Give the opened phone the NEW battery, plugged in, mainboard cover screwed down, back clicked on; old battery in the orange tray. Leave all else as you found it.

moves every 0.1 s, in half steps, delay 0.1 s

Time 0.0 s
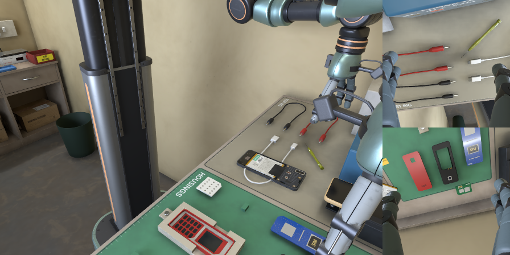C531 R547560296500600500578500562126t500425646i512574647m488574647e482485341 L590574397500600500422500438126t500575645i512426647m488426647e542517460

R496498501 L498498501
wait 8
R492496500t500501500i500499500m500499500 L496496499
R465494484498496499500t500509500i500491500m500491500 L495490496499500498500
R433492465498494499500t500512500i500488500m500488500 L491484493497500497500
R415492456496492499500t500511500i500489500m500489500 L488480492497500497500
R413490453496492499500t500508499i500490499m500490499 L488478491495500496500
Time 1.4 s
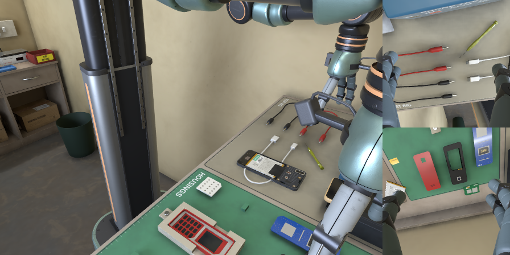C531 R538559292500600499577501564112t500435646i512564647m488564647e478492343 L590572396501600499422500438126t500575645i512426647m488426647e541517460

R410490459494488498500t500507500i500489500m500489500 L487472486493500494500
R397482466492480498500t500506500i500489500m500489500 L482456476490500491500
R387476475490474497500t500506500i500488500m500488500 L473440470487500488500
R375470478486468498500t500507500i500489497m500489497 L466426464483500487500
R366466482482462497500t500507500i500489493m500489493 L460416458481500485500
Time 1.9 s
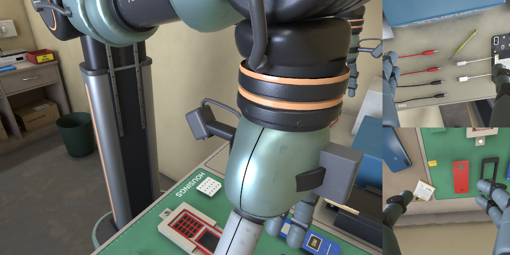C531 R513555282503600492565504576087t500444646i512548647m488548647e461507346 L585562390508599490422500438126t500575645i512426647m488426647e537518461

R362462489480456497500t500508500i500488487m500488487 L458406449478500483500
R368460497480454497500t500509498i500488486m500488486 L458406449478500483500
R384460506482456497500t500509494i500489490m500489490 L464422459481500485500
R396460517482454497500t500509491i500489495m500489495 L475442470487500488500
R415462531482456497500t500510488i500490499m500490499 L486466484493500494500
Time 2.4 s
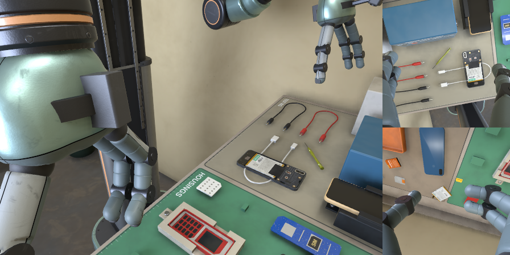C531 R480545281512597478532517593055t500457643i512530631m488530631e429518350 L576540378522594473422500438126t500575645i512426647m488426647e523522452

R436464545482458497500t500511489i500495500m500495500
R471468559485464496500t500510492i500495500m500495500
R519478567490476497500t500508496i500496500m500496500
R555486573494486498500t500506499 L501500502
R559490564498492499500t500505500
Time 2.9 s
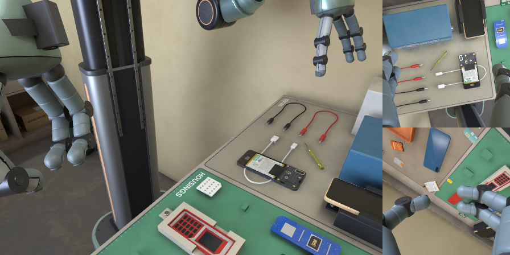C531 R473538294523593471503529596032t500472629i512521631m488521631e404517356 L574537376524593471422501438126t500575645i512426647m488426647e519522448

R534494536
Rt500508497i500495498m500495498
Rt500505500i500499500m500499500
Rt500505498i500495498m500495498
Rt500500502i500502501m500502501
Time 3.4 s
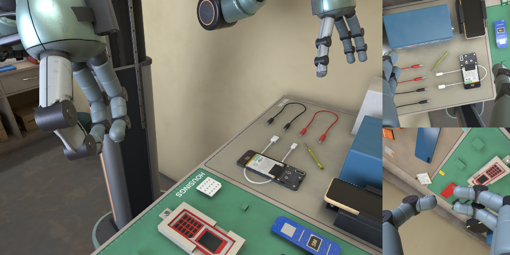C531 R479537300523593471501529596020t500480629i512517630m488517630e419522369 L575537376523593471422500438126t500575645i512426647m488426647e519522448

Rt500500501
R501496504t500499501 L501498504
hold
hold
hold
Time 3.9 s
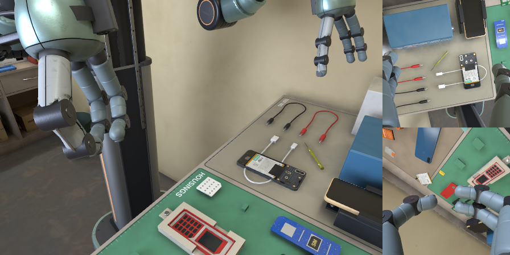C531 R479537300523593471501529596022t500480629i512519631m488519631e419522369 L575537376523593471422500438126t500575645i512426647m488426647e519522448

R499500502 L498500501
R499510502e503512503 L499512502e499512502
R499528502e501530502 L499528502e499530502
R499542502e499542502 L499542502e499542502
R498552501e498544506 L499552502e496544505
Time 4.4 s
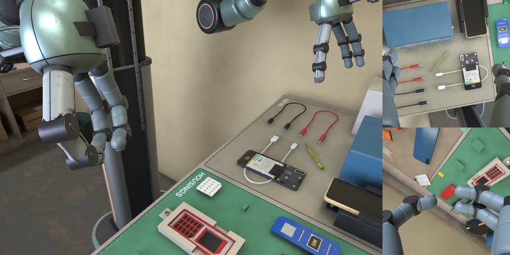C531 R479541300523593471501529596022t500480629i512519631m488519631e419524369 L575541376523593471422500438126t500575645i512426647m488426647e519525448

R498548501e499542504 L498548501e497542503
R498544501e499544502 L498544501e498542501
R499538502e502542501 L499538502e500542500
R499540502e502544501 L499540502e502542501
R499540502e502542501 L499538502e500542500
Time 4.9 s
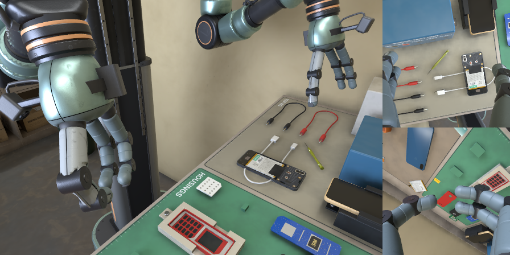C531 R479554300523593471501530596022t500480629i512519631m488519631e419535370 L575554376523593471422500438126t500575645i512426647m488426647e519536449

R498534501e502542499 L499534502e501542498
R498524501e504540493 L498524501e504540495
Re504524495 Le504524495
hold
hold
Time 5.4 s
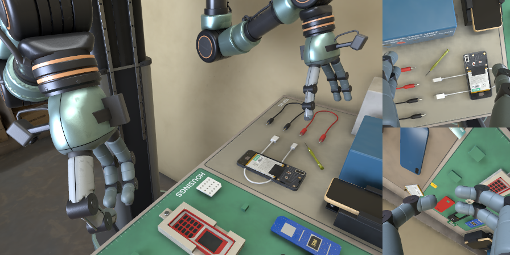C531 R479560300523593471501529596022t500480629i512519631m488519631e420545369 L575560376523593471422500438126t500575645i512426647m488426647e519545448

L499500502
hold
B500500501
B499500505
B498499511
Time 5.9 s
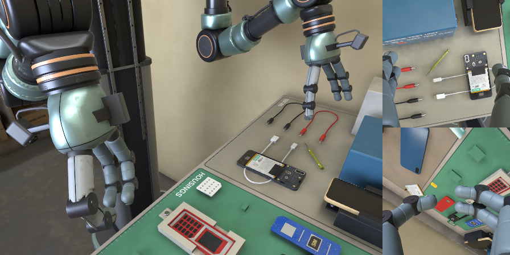C531 R479560300524593471501529596022t500480629i512519631m488519631e419545369 L575560376523593471422500438126t500575645i512426647m488426647e519545448

B496498519
B494497527
B492496534
B492496540
B490495548
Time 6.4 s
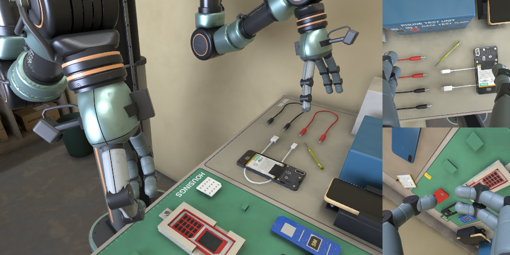C531 R487560304526593473492529595022t500480629i512519631m488519631e421545367 L576560388526593473427500431126t500575645i512426647m488426647e515545454

B489495555
B488494560
B487493564
B486492569
B485492575
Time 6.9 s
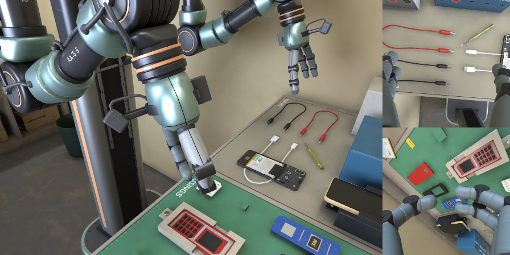C531 R506560315531593479472529591022t500480629i512519631m488519631e428545364 L575560416531593479443500417126t500575645i512426647m488426647e502545467

B484491578
B483491581
B483491586
B483491586
B483490586
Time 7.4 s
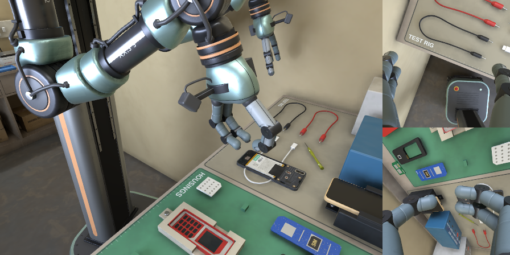C531 R526560336535593489447529580022t500480629i512519631m488519631e437545360 L563560453536593489470500405126t500575645i512426647m488426647e480545480

B482490589
B482490587
B482490588
B483491585
B484491583
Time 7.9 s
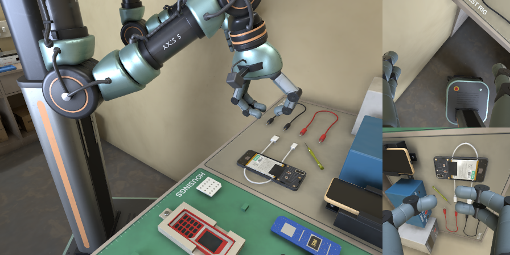C531 R540560365537593501425529559022t500480629i512519631m488519631e449545360 L539560487537593501501500400126t500575645i512426647m488426647e451545487

R500500500 B483491582
B484491579
B485492574
B486493570
B487493564
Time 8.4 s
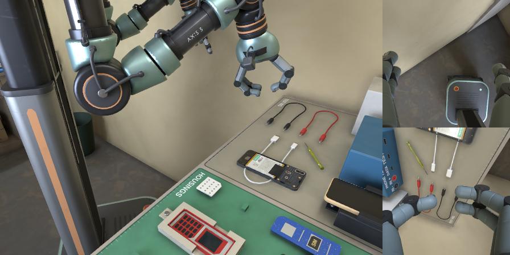C531 R545560393535593511411529536022t500480629i512519631m488519631e459545363 L510560510536593511529500404126t500575645i512426647m488426647e425545486

B488494561
B489494555
B490495548
B491496541
B493497534
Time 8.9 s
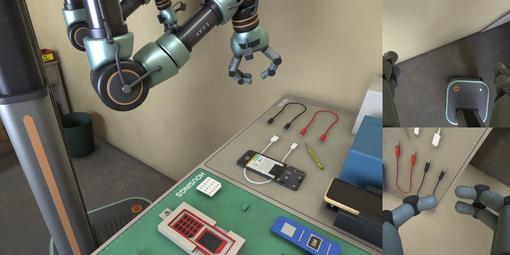C531 R544560413532593518406529517022t500480629i512519631m488519631e465545367 L486560521533593518548500412126t500575645i512426647m488426647e407545480

B495497527
B496498520
B497499513
hold
hold
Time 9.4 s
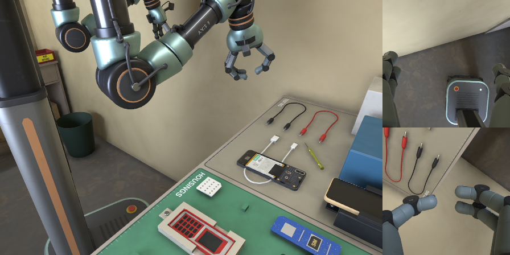C531 R542560421531593521405529510022t500480629i512519631m488519631e468545369 L476560524531593520554500416126t500575645i512426647m488426647e399545476

hold
hold
R508504488499500502500
R520512474496500505500
R539524455493498509500
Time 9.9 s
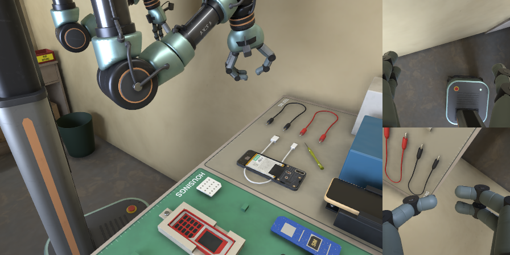C531 R543561420530593520405529510022t500480629i512519631m488519631e469545367 L476560524531593520554500416126t500575645i512426647m488426647e399545476

R555534436491498512500
R564540424489498516500
R565540422489498516500
R565540422489496516500
R564538426489496516500
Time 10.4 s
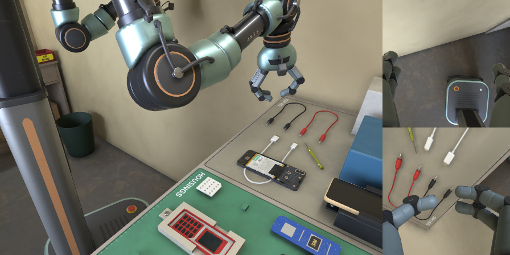C531 R558571403518598512402517506022t500480629i512519631m488519631e489536346 L476560524531593520554500416126t500575645i512426647m488426647e399545476

R566538425489498516500
R564540426489498516500
R561538430490496514500
R555534436491496512500
R540524453492498508500
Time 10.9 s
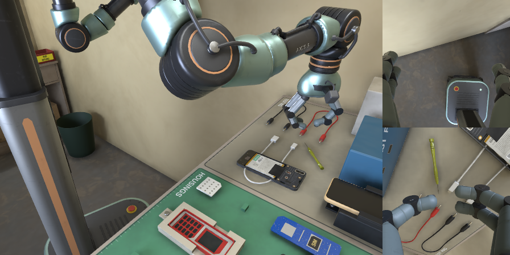C531 R575581383503600504400503502022t500480629i512519631m488519631e502528342 L476560524531593520554500416126t500575645i512426647m488426647e399545476

R523514471495500505500
R508504488
R501498496498500499500
R496498499
hold
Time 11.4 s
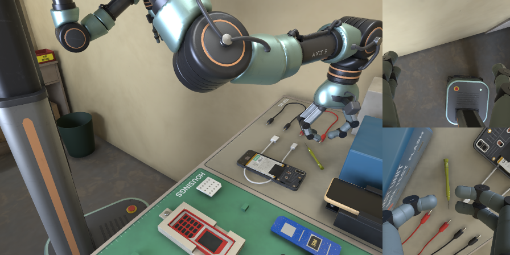C531 R579584378500600500400500501022t500480629i512519631m488519631e507526345 L476560524531593520554500416126t500575645i512426647m488426647e399545476

hold
hold
R496514499
R496532499
R494548498500498500500
R496552499
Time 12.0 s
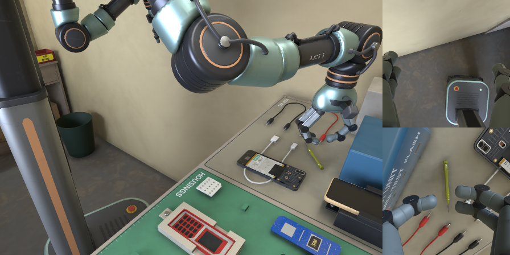C531 R579588378500600500400500501022t500480629i512519631m488519631e506527346 L476560524531593520554500416126t500575645i512426647m488426647e399545476

R496550499
R496540499
R496526499
R498518499
hold
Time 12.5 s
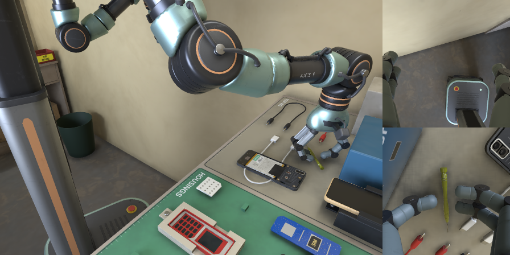C531 R579599377500600500400500500022t500480629i512519631m488519631e505529350 L476560524531593520554500416126t500575645i512426647m488426647e399545476

R498500499
hold
hold
Rt500506500i500495500m500495500
hold
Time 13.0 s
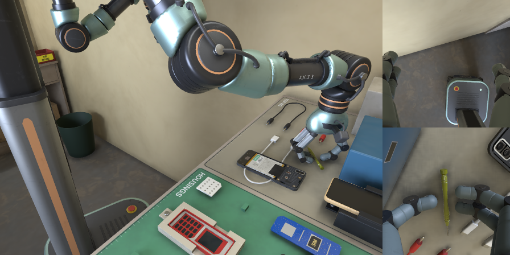C531 R579601377500600500400500500022t500480629i512519631m488519631e505530350 L476560524531593520554500416126t500575645i512426647m488426647e399545476

Rm500495500
Rt500503500i500495500m500495500
Rt500502500i500495500m500495500
Rt500503500i500495500m500495500
Rt500503500i500495500m500495500
